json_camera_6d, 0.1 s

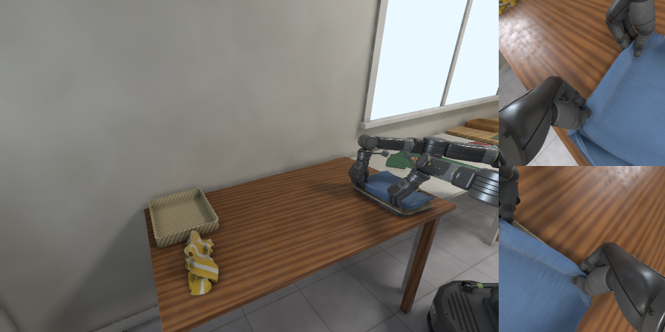R 574 97 1277, 42 75 52, -76 60 -25, 1, tips 22 36 125, 21 54 127, 4 50 127, -12 47 122, -27 49 110. L 654 158 1134, 27 73 62, 96 -28 -9, 0, tips 22 -38 124, 21 -54 127, 5 -50 127, -12 -47 121, -28 -49 110. Base. Camera 701, -5 -91 -41
{"right": {"position": [0.574, 0.097, 1.277], "rotation": [0.494, 0.292, -0.819, -0.762, 0.599, -0.246], "gripper": 0.001, "thumb": [0.022, 0.036, 0.125], "index": [0.021, 0.054, 0.127], "middle": [0.004, 0.050, 0.127], "ring": [-0.012, 0.047, 0.122], "little": [-0.027, 0.049, 0.110]}, "left": {"position": [0.654, 0.158, 1.134], "rotation": [-0.111, -0.618, 0.779, 0.955, -0.283, -0.088], "gripper": 0.000, "thumb": [0.022, -0.038, 0.124], "index": [0.021, -0.054, 0.127], "middle": [0.005, -0.050, 0.127], "ring": [-0.012, -0.047, 0.121], "little": [-0.028, -0.049, 0.110]}, "base": [0.000, 0.000, 0.000]}

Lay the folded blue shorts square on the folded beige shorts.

{"right": {"position": [0.574, 0.098, 1.279], "rotation": [0.493, 0.293, -0.819, -0.763, 0.597, -0.246], "gripper": 0.000, "thumb": [0.022, 0.079, 0.099], "index": [0.018, 0.025, 0.112], "middle": [0.005, 0.034, 0.118], "ring": [-0.013, 0.047, 0.122], "little": [-0.027, 0.049, 0.110]}, "left": {"position": [0.654, 0.159, 1.134], "rotation": [-0.111, -0.616, 0.780, 0.955, -0.283, -0.088], "gripper": 0.000, "thumb": [0.022, -0.079, 0.099], "index": [0.018, -0.024, 0.111], "middle": [0.005, -0.034, 0.118], "ring": [-0.013, -0.047, 0.122], "little": [-0.028, -0.049, 0.110]}, "base": [0.000, 0.000, 0.000]}
